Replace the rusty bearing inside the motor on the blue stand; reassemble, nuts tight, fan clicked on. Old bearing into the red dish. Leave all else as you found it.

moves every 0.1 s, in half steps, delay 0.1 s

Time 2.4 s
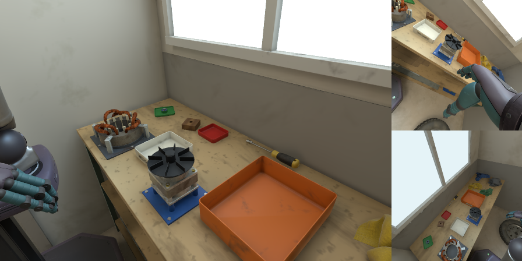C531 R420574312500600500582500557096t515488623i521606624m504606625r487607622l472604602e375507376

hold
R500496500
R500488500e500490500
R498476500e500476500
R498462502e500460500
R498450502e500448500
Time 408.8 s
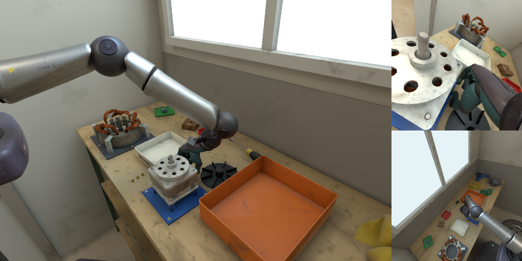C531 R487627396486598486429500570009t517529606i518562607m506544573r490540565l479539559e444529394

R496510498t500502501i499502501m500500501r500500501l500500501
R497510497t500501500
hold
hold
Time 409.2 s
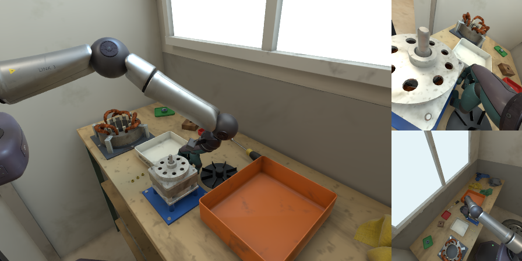C531 R487628395486598486429500570008t517531606i518563608m506543574r490540566l479539560e444529394

R498502499
hold
hold
hold
R496510498
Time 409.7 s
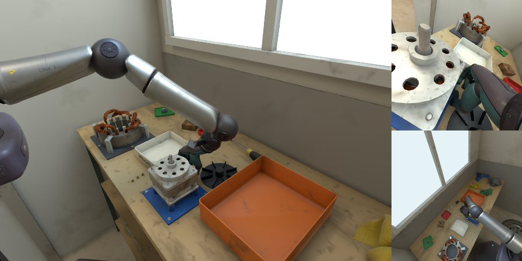C531 R487629395486598486429500570008t517531606i518563608m506543574r490540566l479539560e444530394

R495520496
R494526495
R494524495
hold
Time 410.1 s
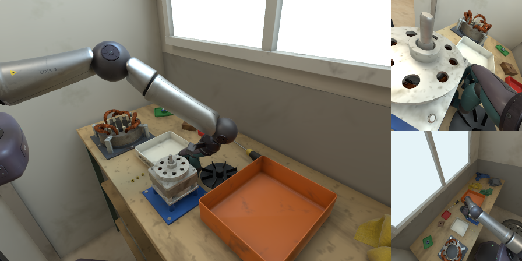C531 R486632395486598486429500570008t517531606i518563608m506543574r490540566l479539560e445532394

R496508498
hold
hold
hold
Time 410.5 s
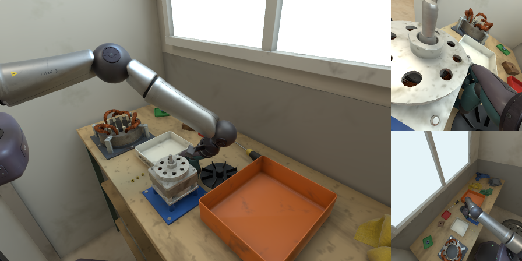C531 R486633395486598486429500570008t517531606i518563608m506543574r490540566l479539560e445533394

hold
R498500499
hold
R498502499
R498502499
R498504499
hold
R499504497
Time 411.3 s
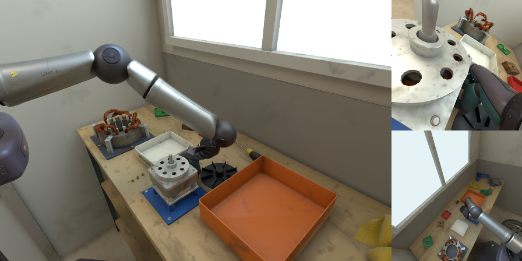C531 R486634395486598486429500570008t517531606i518563608m506543574r490540566l479539560e445533394

hold
R498498499
R498498499t500500501
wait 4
Rt500503500i500496500
Rt500505500i501495500
R499500497i501495500
